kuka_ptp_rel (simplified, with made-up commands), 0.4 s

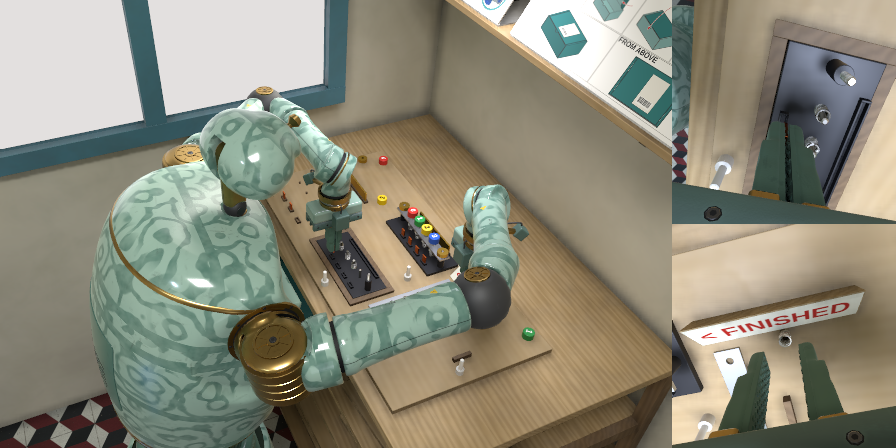R joints 116 13 -107 74 -104 95 -151, 594 -60 66, 0 0 -100, 1 -100 0, 25. L joints 99 48 -85 135 125 -113 34, 388 167 58, 0 -1 -100, 100 0 0, 2. Torso joints 196. Base. Camera -89 -834 1080, 33 68 -65, 91 -41 2

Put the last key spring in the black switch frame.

R: PTP_REL {A1 -2.93, A2 -0.12, A3 0.62, A4 -0.26, A5 -2.58, A6 -0.28, A7 0.11}
L: PTP_REL {A1 -5.94, A2 4.28, A3 3.41, A4 4.91, A5 -10.33, A6 5.09, A7 -2.60}
L: GRIP(0.2)
